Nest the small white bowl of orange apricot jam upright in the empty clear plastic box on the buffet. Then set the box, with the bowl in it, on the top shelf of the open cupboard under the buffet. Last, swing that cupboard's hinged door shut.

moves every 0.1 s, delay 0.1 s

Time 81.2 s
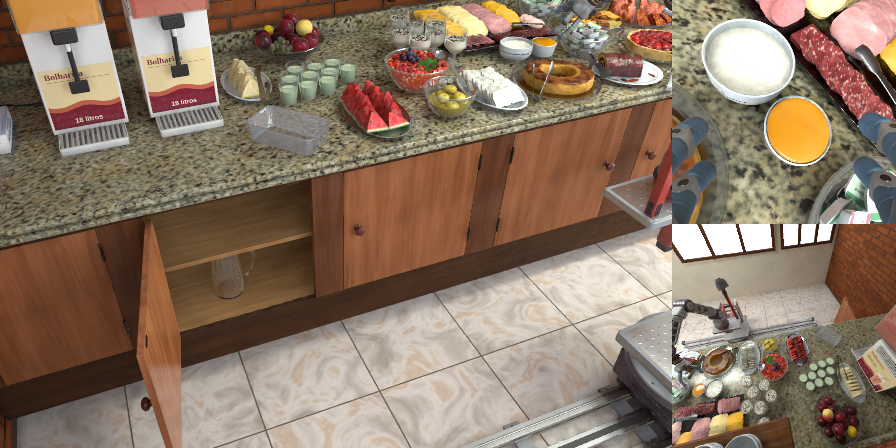C538 R719713830451575544535471589109t518437647i518562647m482562647r482437646e765647711

R501501504501501500500
hold
hold
hold
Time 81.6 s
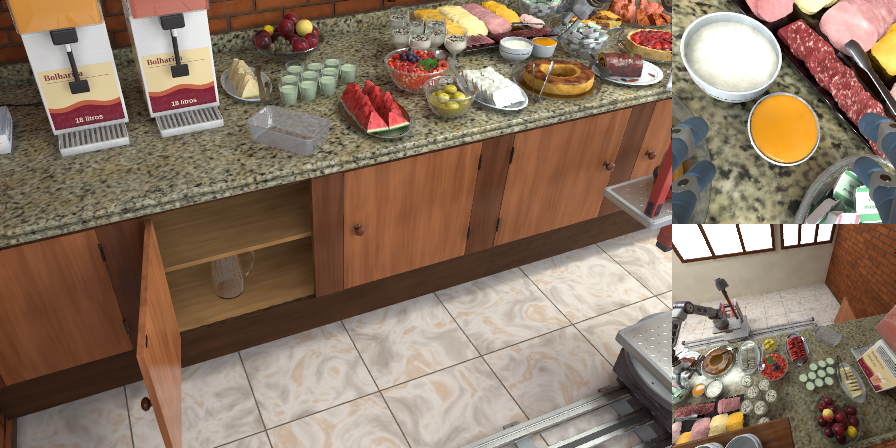C538 R720714833452575546537470588109t518437647i518562647m482562647r482437646e765649713

hold
R495510505
R491521512
R487531517
R486532518
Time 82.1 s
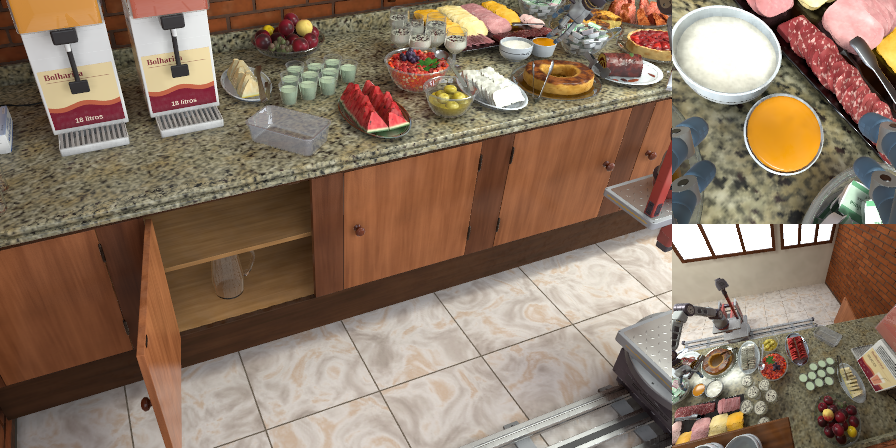C538 R717720837452575546537470588109t518437647i518562647m482562647r482437646e764651716

R488530515
R492524512
R494521509
R494521507
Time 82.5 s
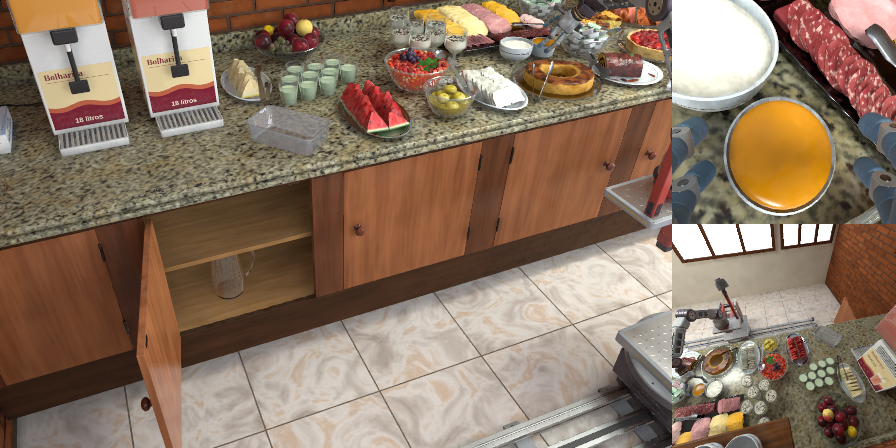C538 R713732843452575546537470588109t518437647i518562647m482562647r482437646e761659724

R495518506
R495517506
R497510503
R499504501
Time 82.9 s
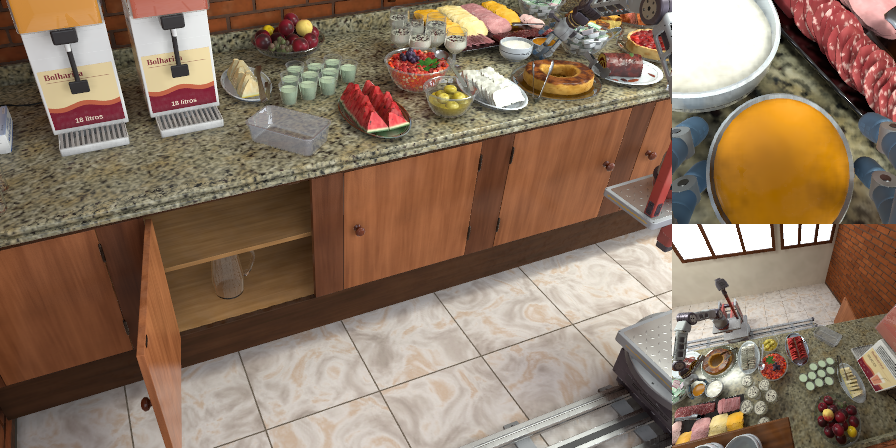C538 R711740846452575546537470588109t518437647i518562647m482562647r482437646e759664728

hold
Rt500502500i500499500m500499500r500503501
Rt500506500i500496500m500496500r500506501
Rt500509500i500492500m500492500r500510501
Rt500511500i500490500m500490500r500512500
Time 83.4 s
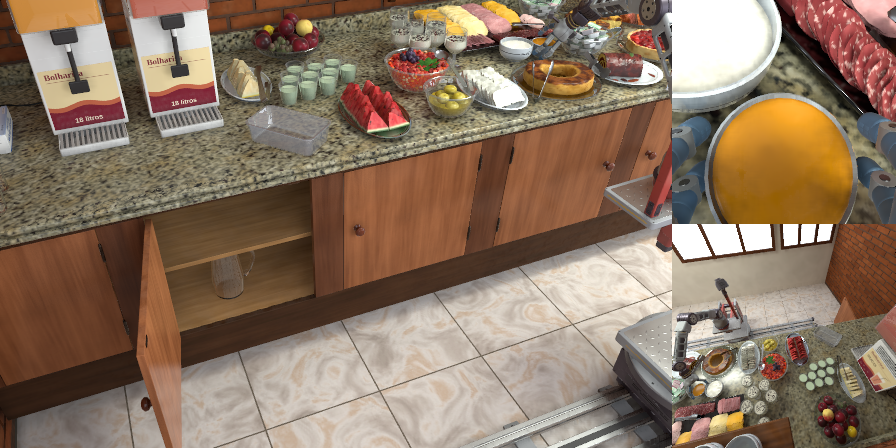C538 R711740846452575546537470588104t518441647i518560647m482560647r482440647e759665729

Ri500489500m500489500r500511500
Rt500505500i500489500m500489500r500498500
Rt500504500i500489500m500501500
Rt500505500i500502500
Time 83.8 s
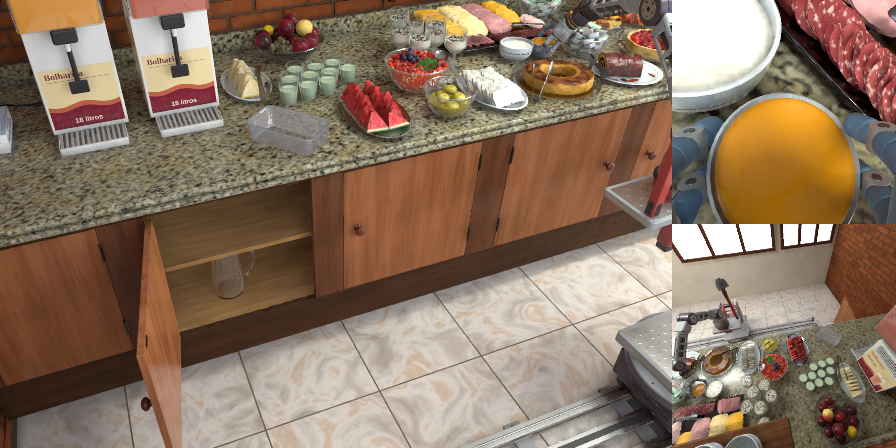C538 R711740846452575546537470588083t518450647i518550647m482551647r482444647e759665729

Rt500506500
Rt500499500i500493500m500492500r500507501
Rt500508500i500477498m500477499r500522501
Rt500517498i500463494m500464495r500535498
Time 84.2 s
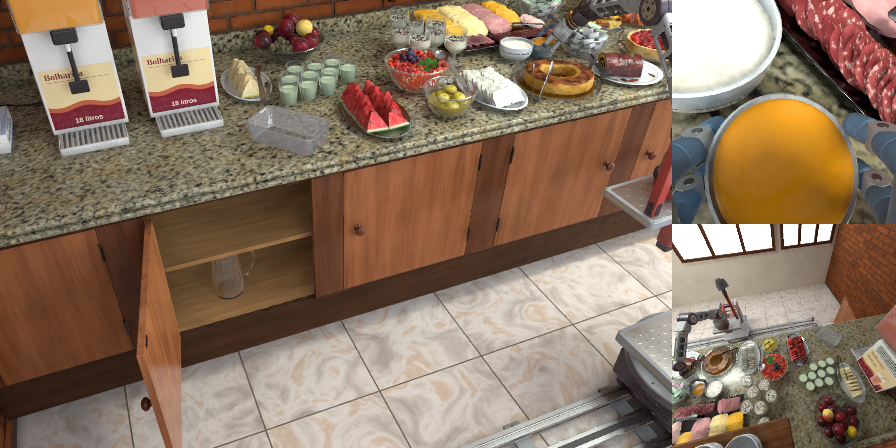C538 R711740846452575546537470588080t518453647i518549647m482551647r482444647e759665728

Rt500521497i500463493m500464494r500539496
Ri500466493
Rt500519498
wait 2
R503489497
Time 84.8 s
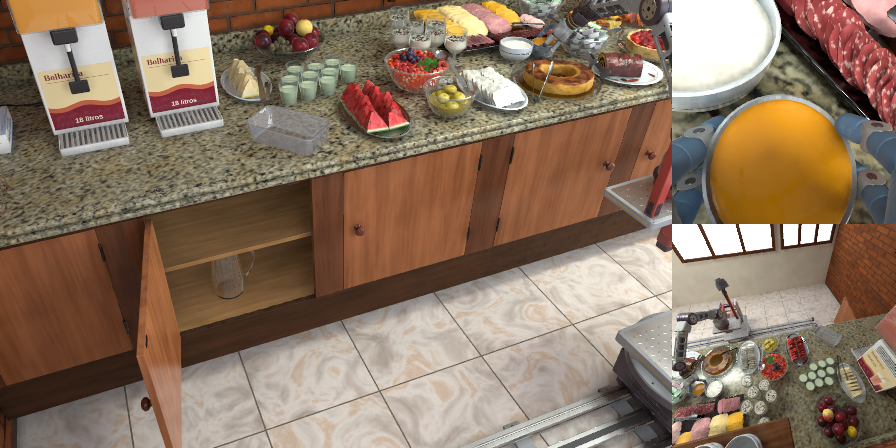C538 R711740846452575546537470588074t519455647i518545646m482548647r482445647e759665728

R506477493
R508468490
R508468488
R511465486
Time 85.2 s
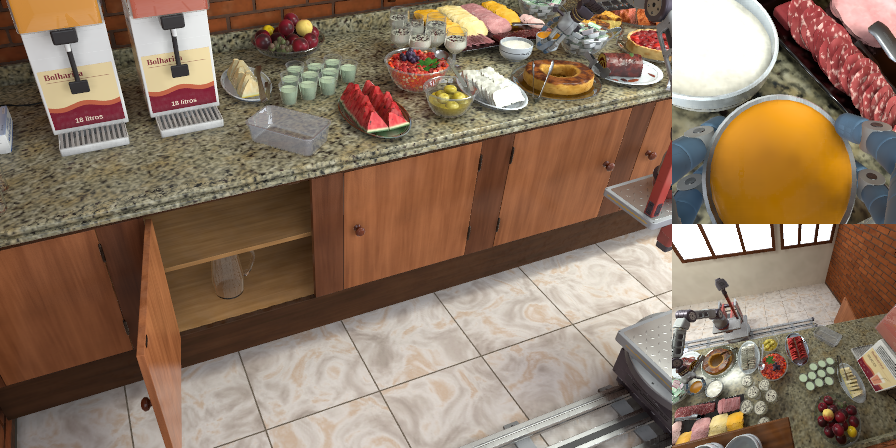C538 R713731842452575546537470588074t519455647i518545646m482548647r482445647e760660725

R514463484
R518459480
R521457476
R527458474500498500500
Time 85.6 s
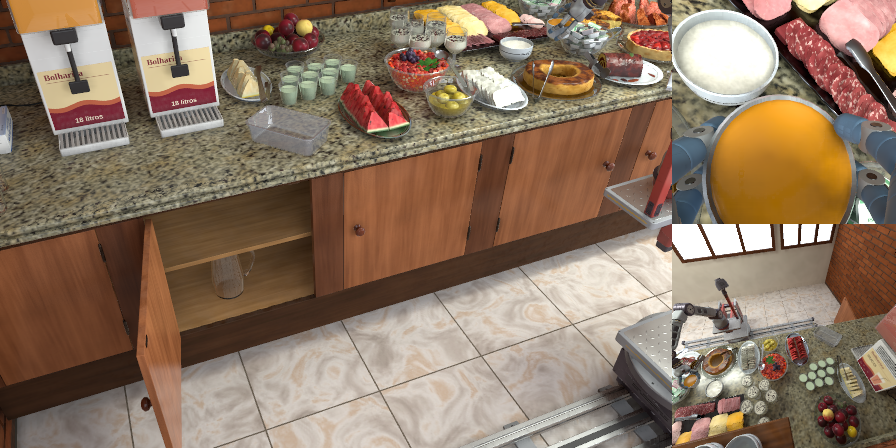C538 R720714835452574546537469588069t519455647i518541646m482549647r482445647e764651715

R533465474499496500500i500474496m500464494
R540473475499493500500
R545482475500491500500
R549491476500489500500
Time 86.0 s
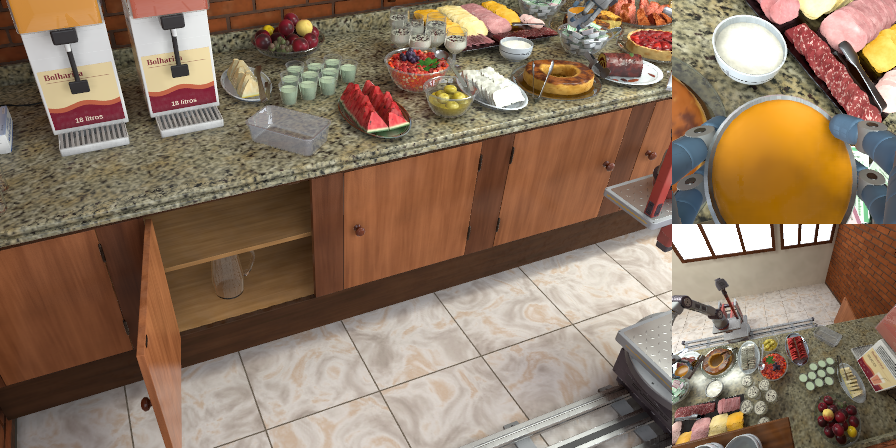C538 R735701823448574542530470590069t519455647i518541646m482549647r482445647e771642704

R550497478499487500500
R549502481499487500500
R545502482500488500500
R535502486500491499500
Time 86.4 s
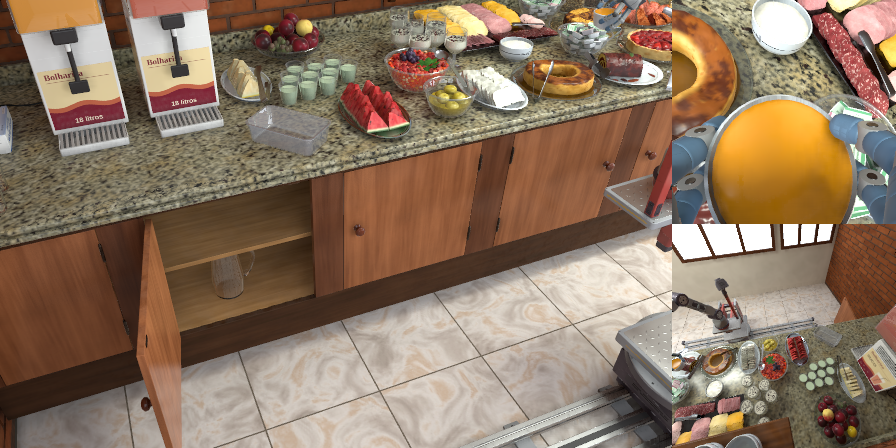C538 R755700813441574533514469594069t519455647i518541646m482549647r482445647e780640700

R525502491499493499500
R513501495
hold
R500499500500500500500
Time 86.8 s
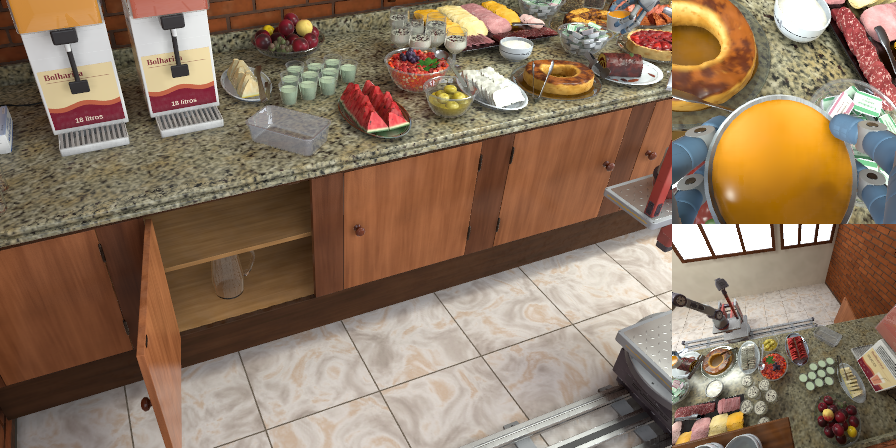C538 R764701809439575527506470595069t519455647i518541646m482549647r482445647e785640700

hold
hold
B500503502
B500508505
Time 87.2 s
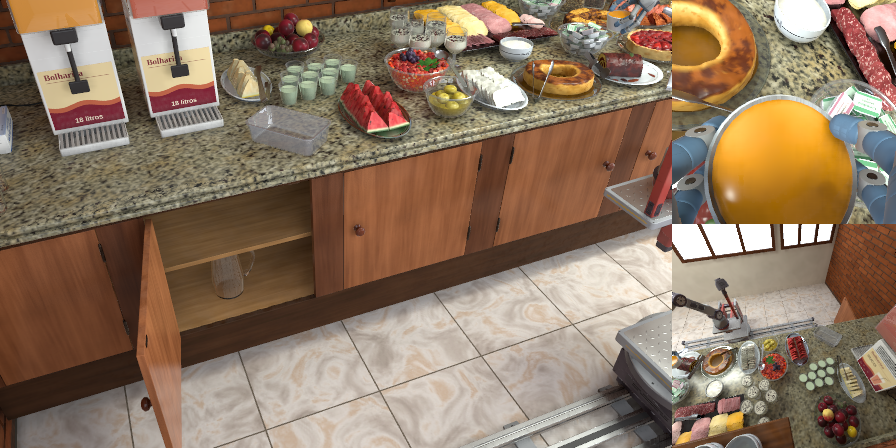C538 R764701809439575527506470595069t519455647i518541646m482549647r482445647e785640700

B500514509
B500519512
B501524515
B502529519
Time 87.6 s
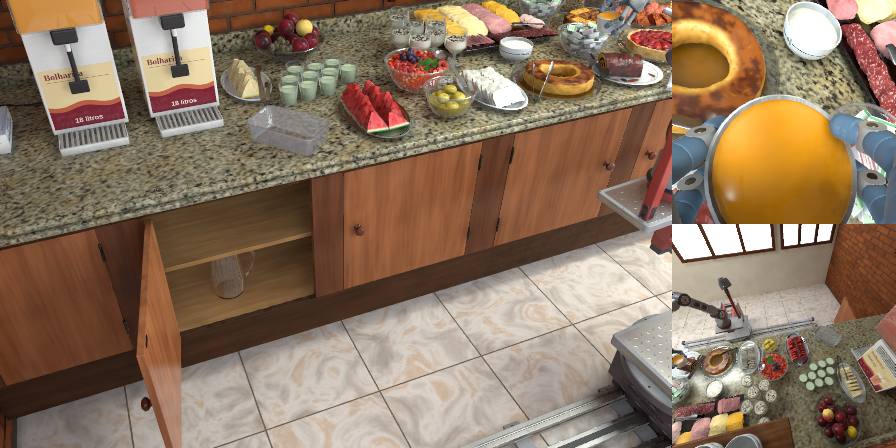C538 R751701805439575525503470595069t519455647i518541646m482549647r482445647e777640697

B502535522
B503540525
B505544528
B506548531
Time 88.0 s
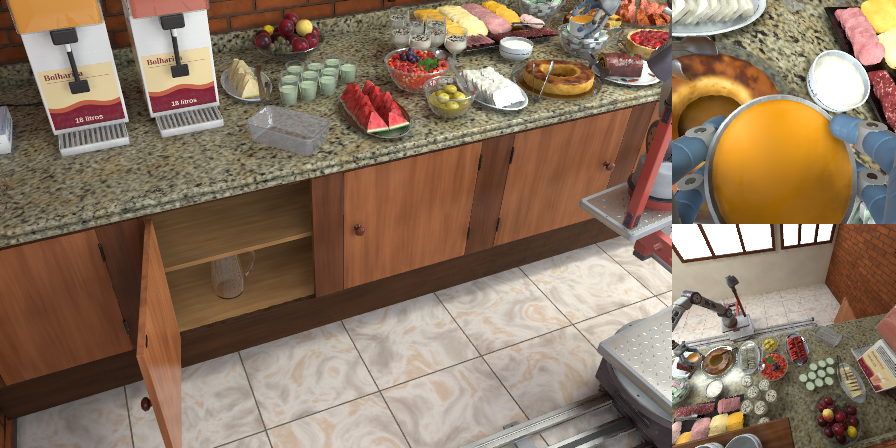C538 R720701796437575521496470595069t519455647i518541646m482549647r482445647e756640690

B507553533
B509557535
B511560537
B514563539
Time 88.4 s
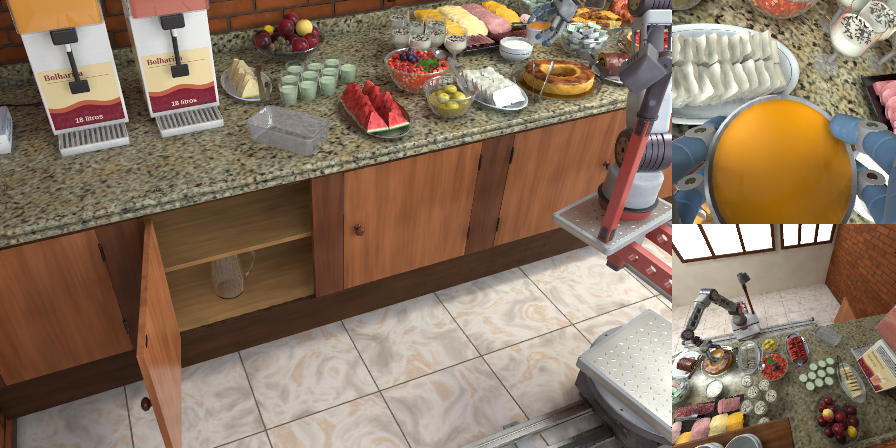C538 R675701779435575515486470594069t519455647i518541646m482549647r482445647e722640678

B517566541
B519567542
B521568543
B524569544
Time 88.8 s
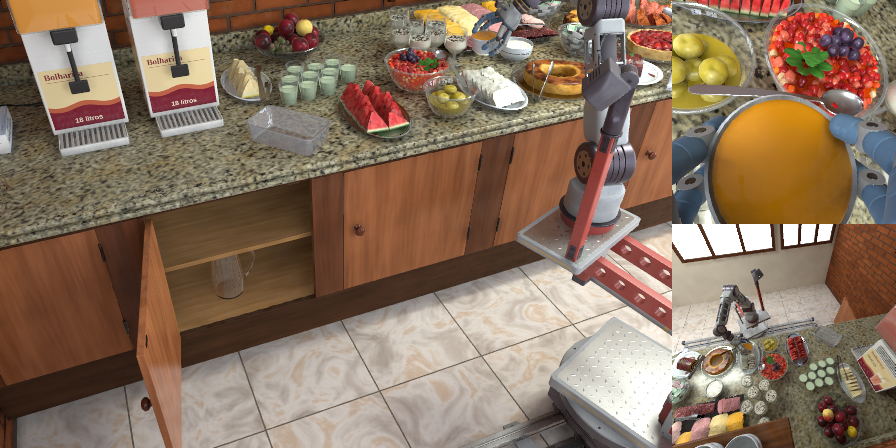C538 R621701756434575506475470592069t519455647i518541646m482549647r482445647e681640661

B527569544
B529568544
B531566544
B533564543
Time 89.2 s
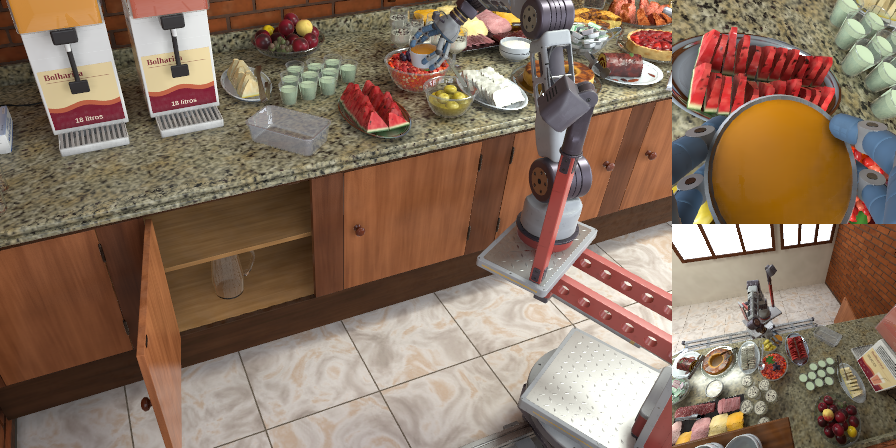C538 R564701727434575498463470588069t519455647i518541646m482549647r482445647e637640641

B534562542
B535559541
B536556540
B536552539
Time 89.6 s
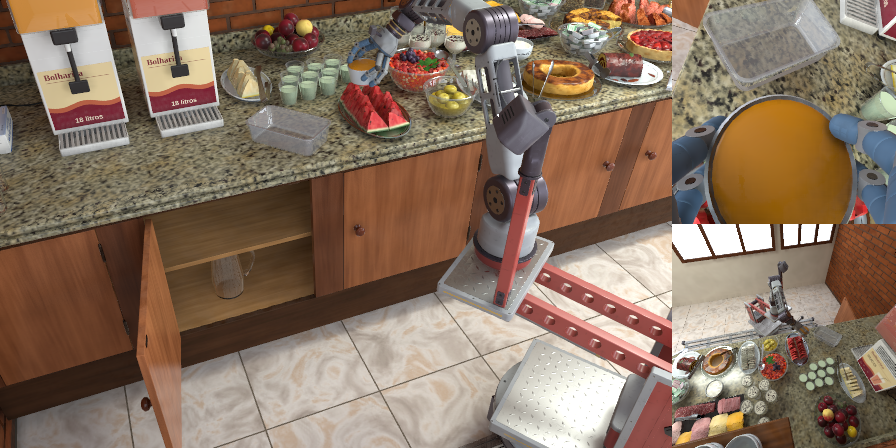C538 R513701696434575489452470582069t519455647i518541646m482549647r482445647e595640619

B535548537
B534544534
B533540532
Ri501474497m501464494r501538497 B531536530
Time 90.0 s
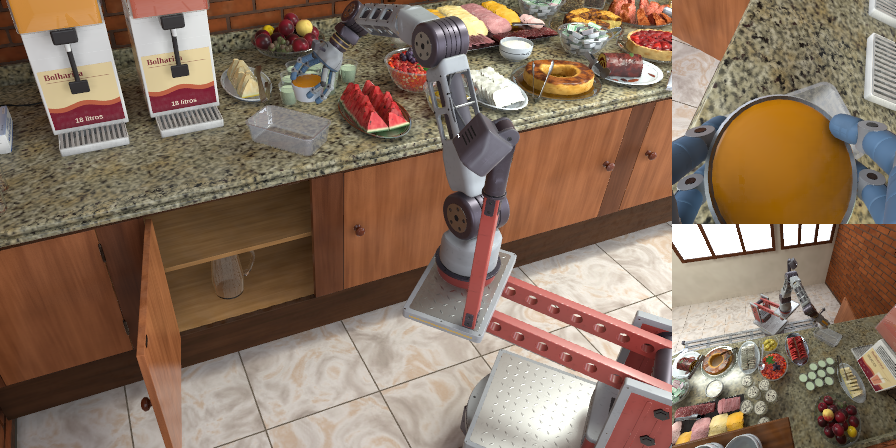C538 R471701668436575482443470577069t519455647i518541646m482549647r482445647e561640600

B529532527
B526528524
B523523521
B520519517
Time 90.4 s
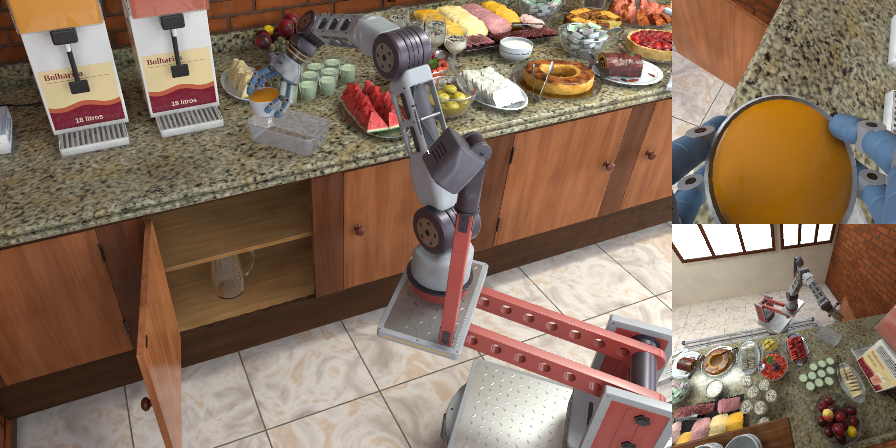C538 R443701646438575477437470572069t519455647i518541646m482549647r482445647e537640584

B516515514
B512511511
B508508507
B504504503
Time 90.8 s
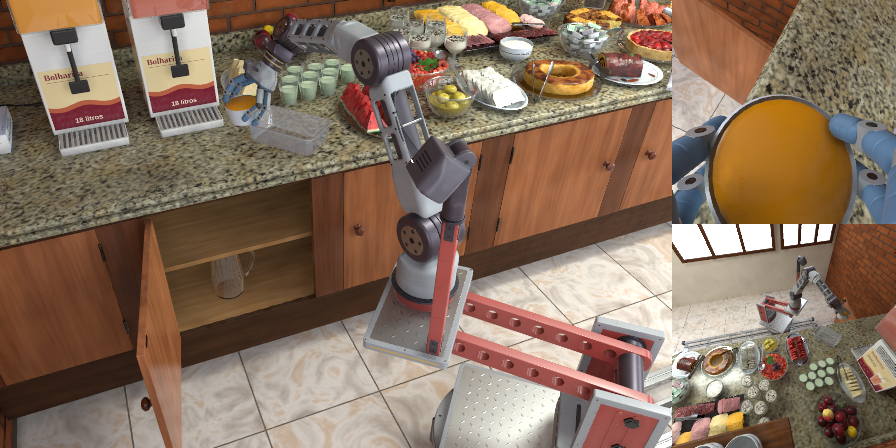C538 R429701635439575475434470569069t519456647i518541646m482549647r482445647e524640576

hold
hold
hold
Ri501474496m501464493r501538496
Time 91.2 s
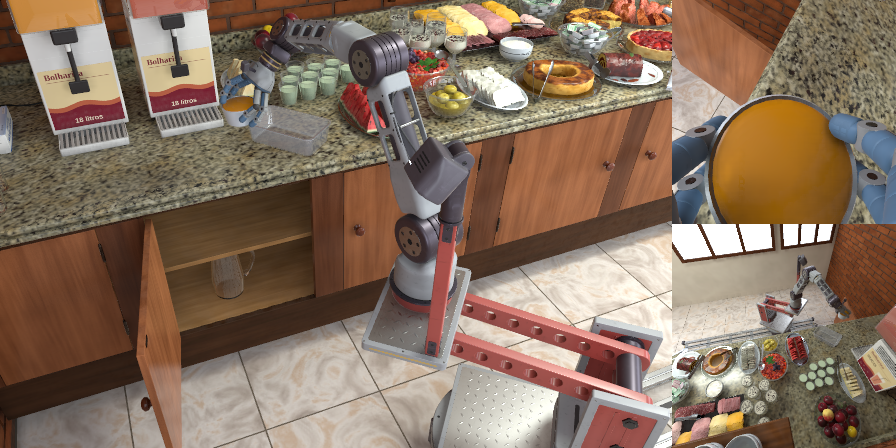C538 R428701635439575474434470569069t519456647i518541646m482549647r482445647e523640575

Ri501474496m501464493r501538496
Ri501474497m501464494r501538497
Ri501473497m501464494r501538497
Ri501473497m501464494r501538497
Ri501473496m501464493r501538496
Ri501473496m501464493r501538496
R505500506500499500500i501473496m501464494r501538497
R513501514500497500500i501473496m501464494r501538497
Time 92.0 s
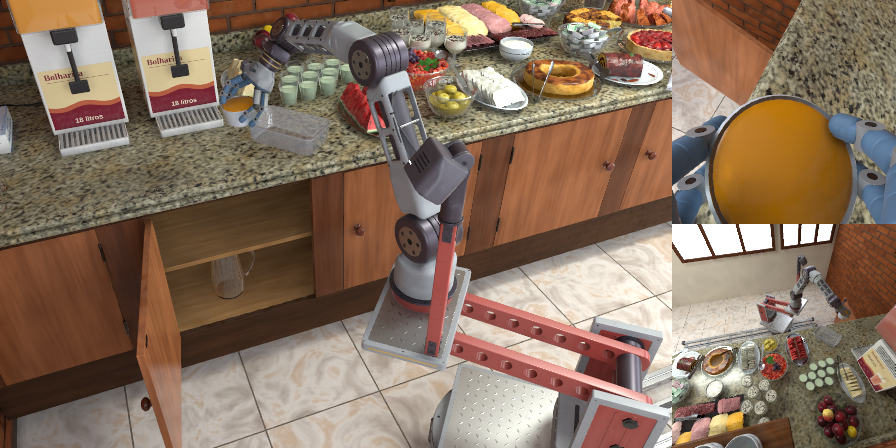C538 R428701635439575474434470569069t519456647i518541646m482549647r482445647e522640575

R522502524500495500500i501473496m501464494r501538497
R529503531500494500500i501473496m501464493r501538496
R533505537500493500500i501473496m501464493r501538496
R534506539500493500500i501473496m501464493r501538496
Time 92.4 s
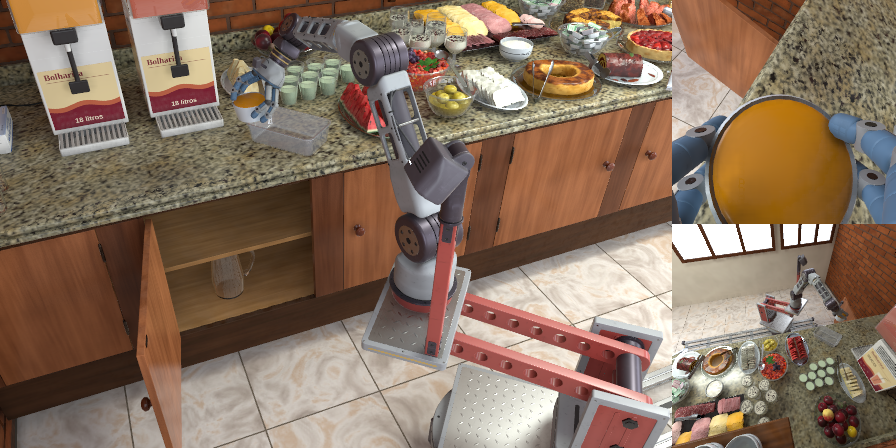C538 R437702644440575470430470565069t519456647i518541646m482549647r482445647e524643582

R534507539500493500500i501473496m501464493r501538497
R534507538500493500500i501473496m501464493r501538497
R534508538500494499500t499518497i501473496m501464493r501538497
R534508538500495499500i501473496m501464493r501538496
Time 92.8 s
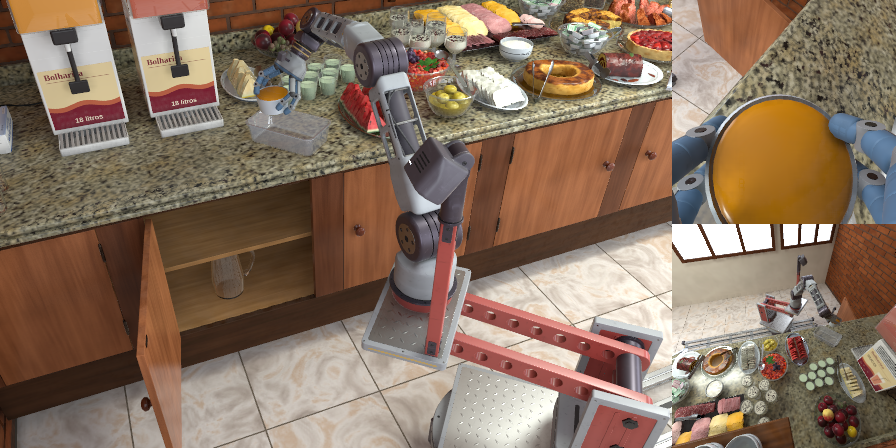C538 R452705660444574464424469557069t519456647i518541646m482549647r482445647e526652596

R532509536500496500500i501473496m501464493r501538496
R530510533500497500500i501473496m501464494r502538497
R524509527i501473496m501464494r502538497
R518507520i501473496m501464494r502538497
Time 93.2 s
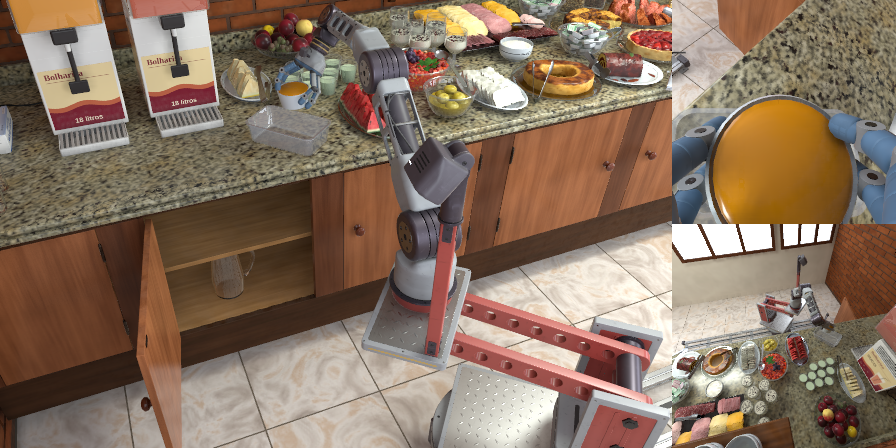C538 R467709675446575461420470552069t518456647i518541646m482549647r482446647e529663610

R510504511i501473496m501464494r501538497
R504502505500500500500i501473496m501464494r501538497
Ri501473496m501464494r501538497
Ri501473496m501464494r501538497
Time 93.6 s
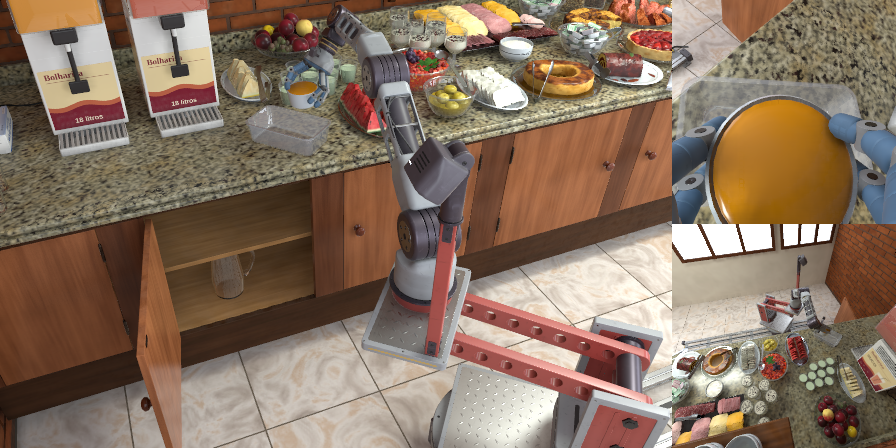C538 R472712681447575460420470551069t518456647i518541646m482549647r482446647e530668615

Ri501473496m501464493r501538496
R497502494i501473496m501464493r501538496
R492507485i501473496m501464494r501538497
R488515477i501473496m501464494r501538497
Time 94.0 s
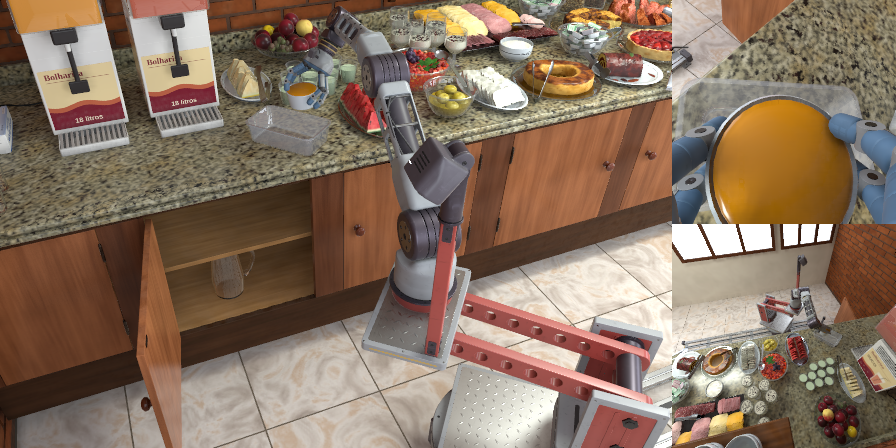C538 R471713679447575460420470551069t518456647i518541646m482549647r482446647e530668614

R487523475500499500500i501473496m501464494r501538497
R489531480i501473496m501464493r501538496
R495537490i501473496m501464493r501538496
R499535497i501473496m501464493r501538496
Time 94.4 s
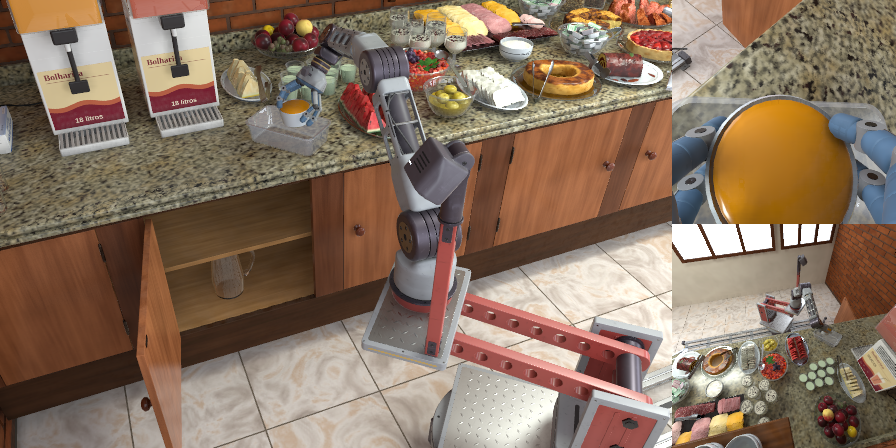C538 R466724670447574460419470551069t518456647i518541646m482549647r482446647e529661607

R500529499i501473496m501464493r501538497
R500522499i501473496m501464493r501538497
R500517500t500517498i501475496m501466494r501536497
R500511500t500508500i501488500m501483499r501518501
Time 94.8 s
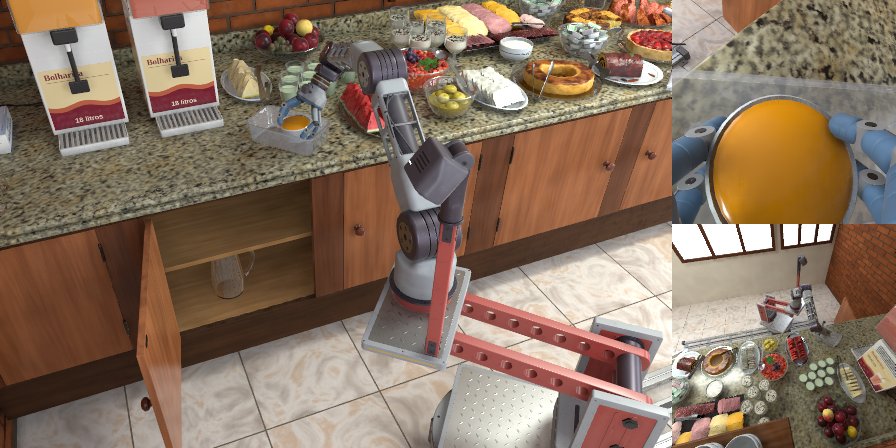C538 R466737670447574460419470551069t518456647i518541646m482549647r482446647e528663609

R500505500t500499500i500500501m500500501r500500501
Ri500501500m500501500r500499500
hold
Rt499500500i500501500m500500499r500500499
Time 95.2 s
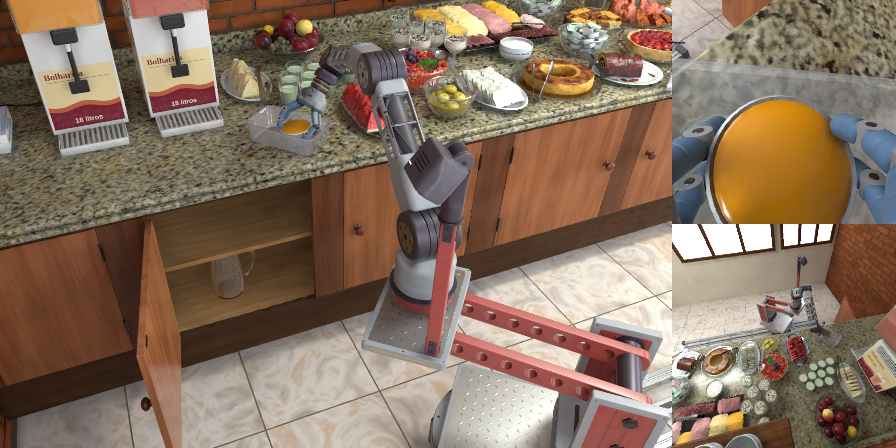C538 R465739670447574460419470551072t518453647i518542647m482552647r482443647e527663609

Rt500499500i500502500r500499500
Rt500494500i500507500m500504500r500495500
R500500500t500488500i500515500m500509500r500491501
Rt500486499i500522499m500512500r500490500
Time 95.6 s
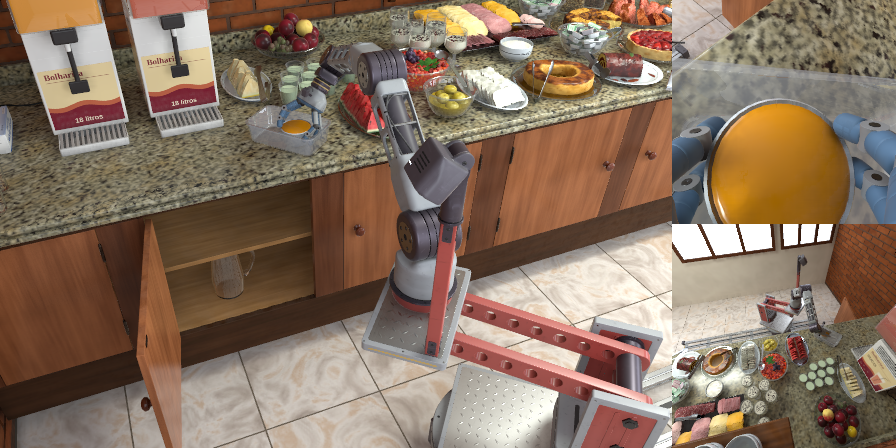C538 R466739670447574460419470551079t518450647i518546647m482554647r482440647e528663609

Rt500487500m500512500r500489500
Rt500493500i500510500m500507500r500494500
Ri500502500m500502500r500498500
Rm500498500r500502500
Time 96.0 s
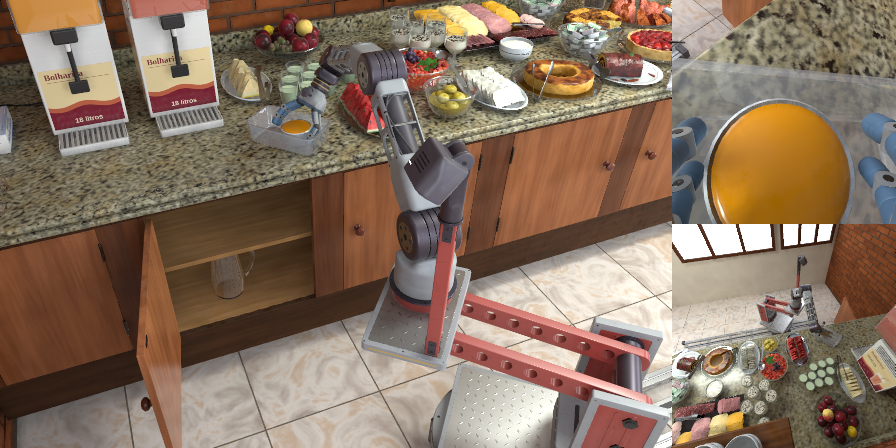C538 R465739670447575460419470551113t518436647i518565646m482567647r482428647e527663609

Rm500497500r500503500
Rr500502500
Rr500502500
Rr500502500
Rr500503500
Rr500503500
R502493501
R505482502r500499500
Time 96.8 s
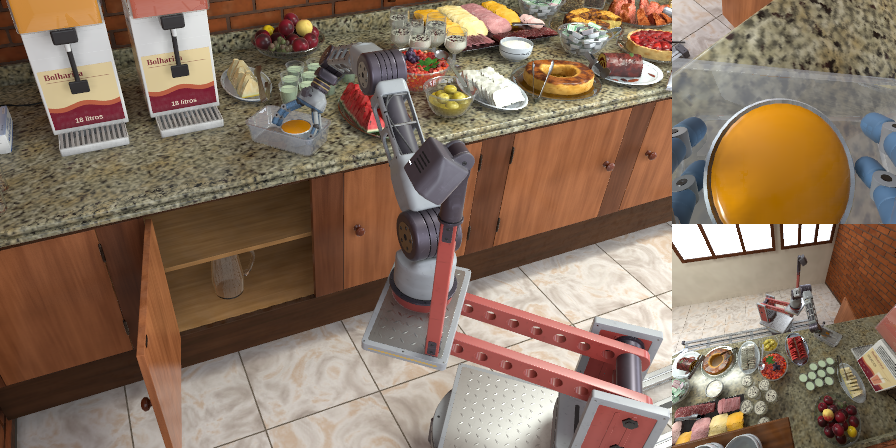C538 R466739670447575460419470551112t518436647i518564646m482564647r482435647e527663609

R508471504i500499501r500500499
R510465505501500500500t500504501i500492502m500494501r500506501
R513467501505502501500t500501500i500498500m500499500r500501500
R517474496510504502500t500504500i500496500m500496500r500503500
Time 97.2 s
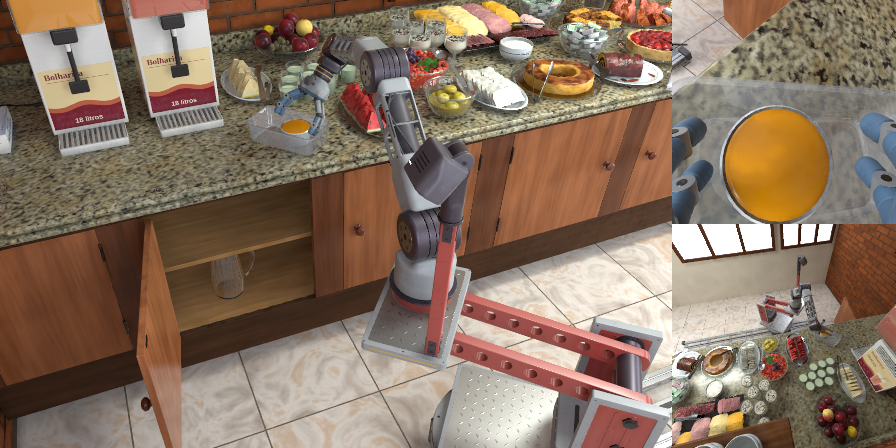C538 R469728671447575460419469551110t518436647i518563647m482563647r482436647e530661608

R519482492513505502500t500506499i500498499m500497499r500504499
R518492490515506502500t500509499i500496499r500508499
R517497489516506502500t500509500i500494500m500495500r500510500
R517499488516506502500t500508500i500492500m500493500r500511500
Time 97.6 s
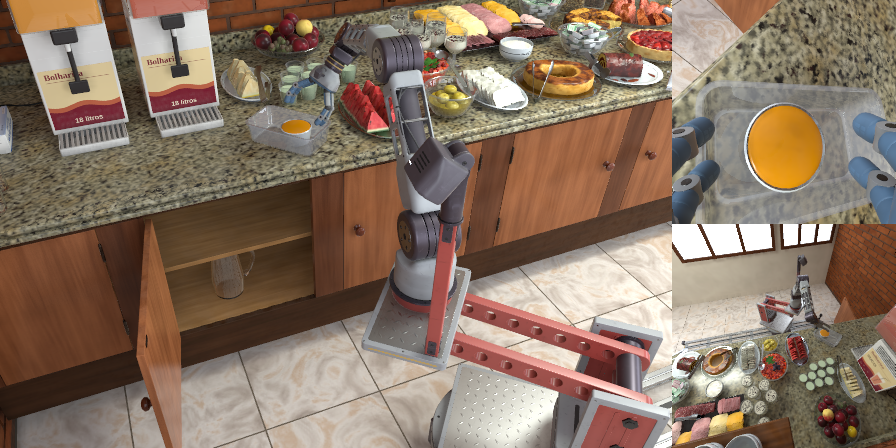C538 R476720669442579479424458550098t518444647i518557647m482558647r482442647e536647594

R517499488516506503500t500506500i500490500m500490500r500511500
R517499488516506503500t500505500i500488500m500489500r500510500
R517499489515506502500t500505500i500488500m500488500r500510500
R516500489515506502500t500506500i500489500m500488500r500505500
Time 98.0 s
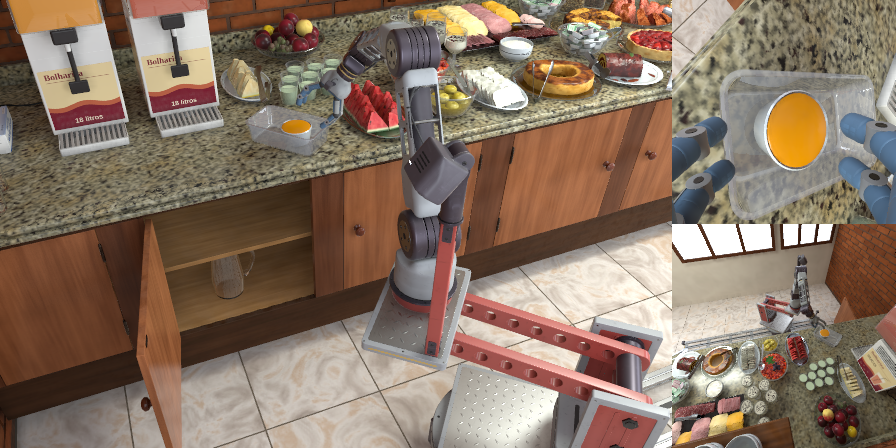C538 R483719665438578503431443545079t518452647i518547647m482549647r482454646e543636577

R515500489515505502500t500506500i500489500m500488500r500506500
R514500490514505502500t500507500i500495500m500490500r500505500
R512500492511504501500t500508500i500495500m500495500r500505500
R509500494508503501500t500509500i500495500m500495500r500505500
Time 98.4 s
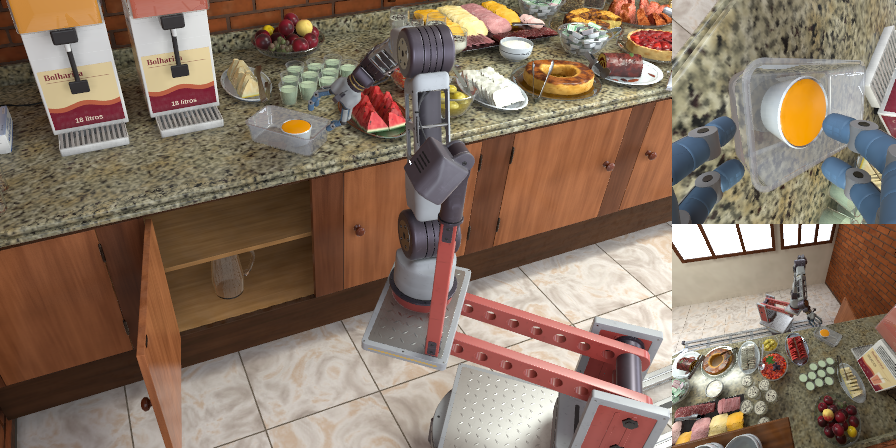C538 R490719661437573526436432536060t518459647i518535647m482536647r482461647e547631562

R505500497504502500500t500505500r500505500
R502500499501501500500t500505500r500505500
Ri500496499m500495499r500504499
R500500500500500500500t500508498i500489497m500488497r500511498
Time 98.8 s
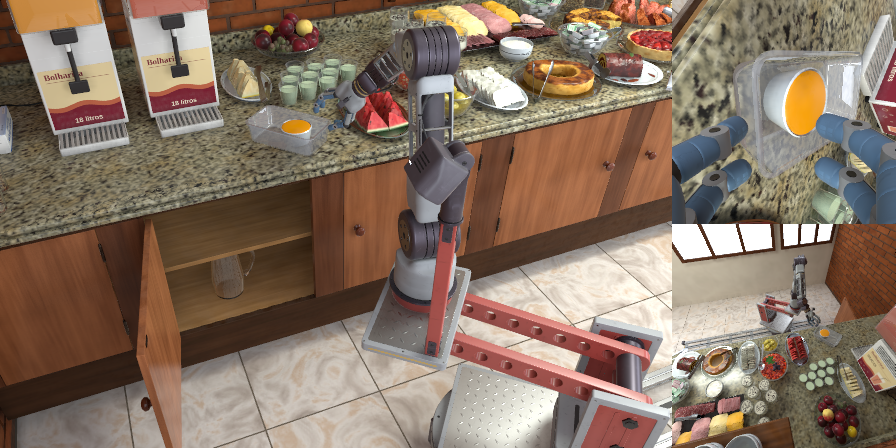C538 R492719659438571533438429533048t518467647i518531647m482531647r482467647e549629557

Rt500501500i500501500m500501500r500501500
R497505501i500503501m500503501
R494514503t500498501i500505501m500505501r500497501
R492521505
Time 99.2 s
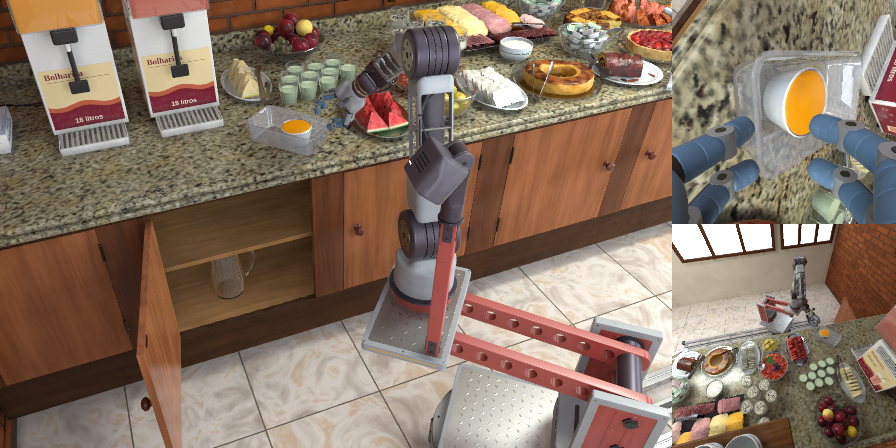C538 R492720660438571533438429533041t518471646i518528646m482528646r482471646e548630558

R491524506
R492524505t500501500i500498500m500498500r500502500
R494521504t500505499i500493499m500493499r500507499
R496519503t500502500i500499500m500499500r500501500
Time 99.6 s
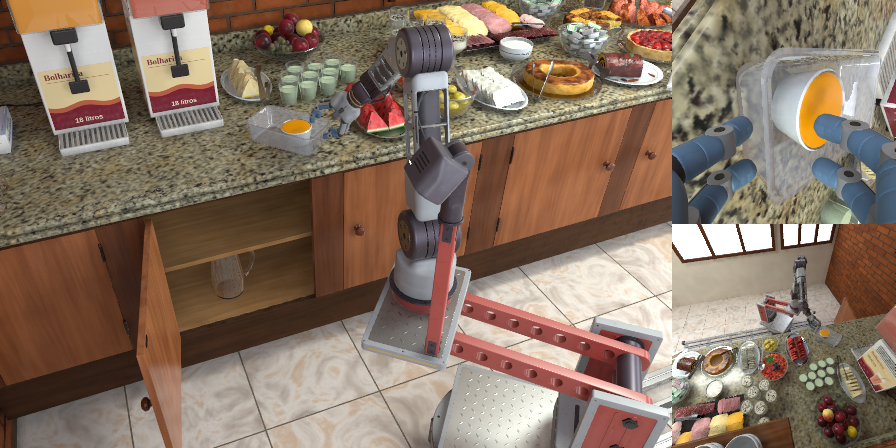C538 R488729662438571533438429533043t518470647i518530646m482529646r482470646e546632565

R496520502500501500500i500499500m500499500r500501500
R497519501t500505499i500493499m500493499r500507499
R498517501t500501501i500499501m500499501r500501501
R498511501t500502500i500498500m500498500r500503500
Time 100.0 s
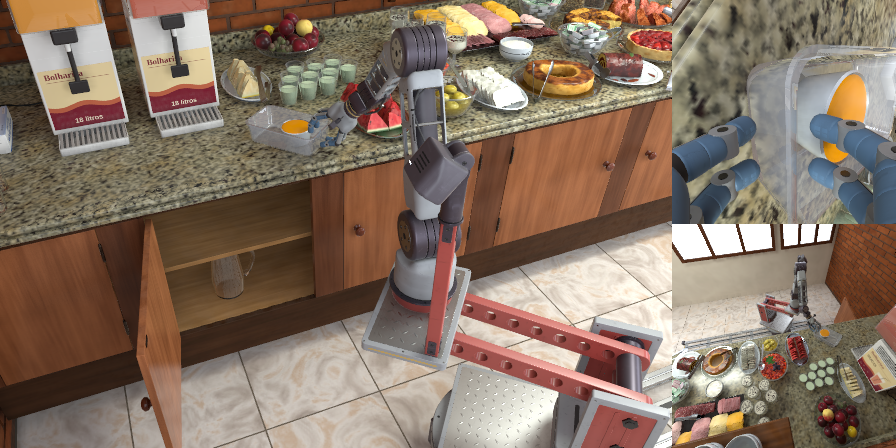C538 R487738663438571534438429534037t518473646i518526646m482526646r482474646e544634571

Rt500508498i500490497m500490497r500510497
R500501500t500501500i500501500m500501500r500499500
Ri500502501m500501501r500499501
Rt500499501i500502502m500502502r500499502
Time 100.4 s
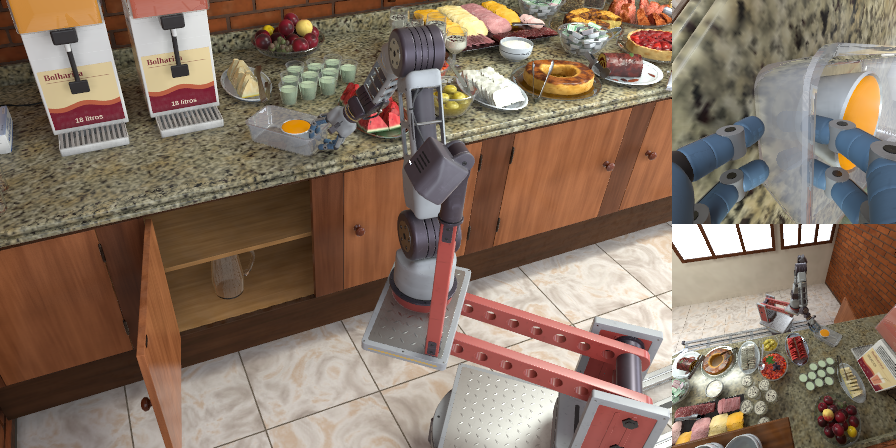C538 R486741663438571534438429534023t518480645i518519645m482518645r482481645e543635573

Rt500504501i500497501m500497501r500503501
Rr500505500
Rt500505500i500495500m500495500r500505500
Rt500506500i500495500m500495500r500505500
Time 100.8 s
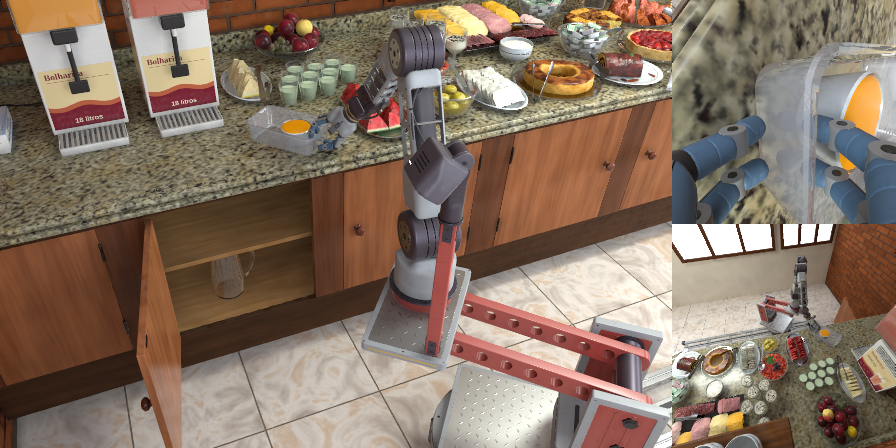C538 R486741663438571534438429534024t518480647i518520647m482520647r482480647e543635573

Rt500506500i500495500m500495500r500505500
Rt500505500i500495500m500495500r500505500
Rt500506500i500495500m500495500r500505500
Rt500500499i500495500m500495500r500505500
